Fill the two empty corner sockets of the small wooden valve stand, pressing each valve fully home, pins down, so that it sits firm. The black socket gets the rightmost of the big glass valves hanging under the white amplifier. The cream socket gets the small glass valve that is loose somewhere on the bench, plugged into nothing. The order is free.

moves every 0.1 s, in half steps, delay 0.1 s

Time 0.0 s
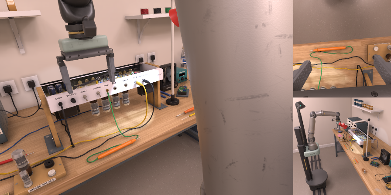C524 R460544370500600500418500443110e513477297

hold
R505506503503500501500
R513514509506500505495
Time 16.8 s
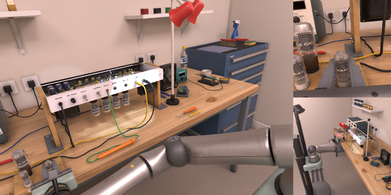C524 R410612369443499582582501557020e519606369

R498520501
R498512501
R498506501
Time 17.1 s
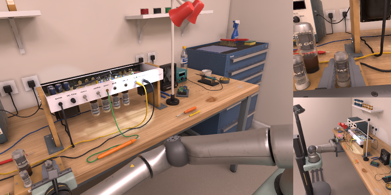C524 R410612369443499582582500557020e519606369

R498498501
hold
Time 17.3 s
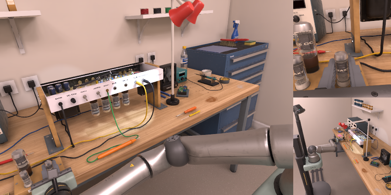C524 R410612369443500582582500557020e519605370

hold
R500500500500500500523
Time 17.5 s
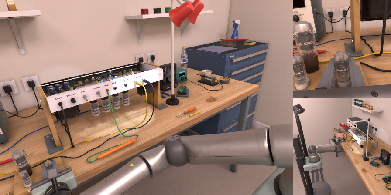C524 R410612369443500582582500557020e519605370

hold
R500502500
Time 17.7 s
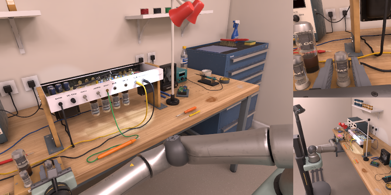C524 R410612369443500582582500557043e519605370

hold
R506500492
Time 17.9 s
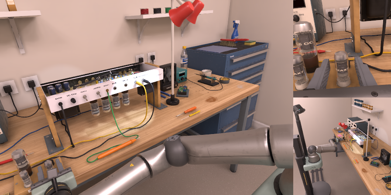C524 R410612369443500582582500557043e519605370

R513496481
R525494465
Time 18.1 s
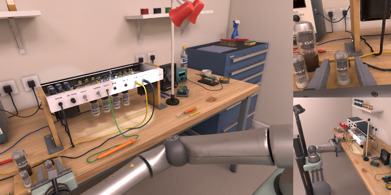C524 R411612367443500582582500557043e519605370

R534492456e505514496
R548488466
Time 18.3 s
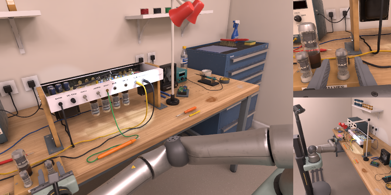C524 R414611363443500582582500557043e519606370

R561482487
R574474517
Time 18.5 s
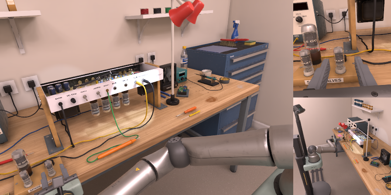C524 R420610360443501582582500557043e520608370

R584470541
R590472560
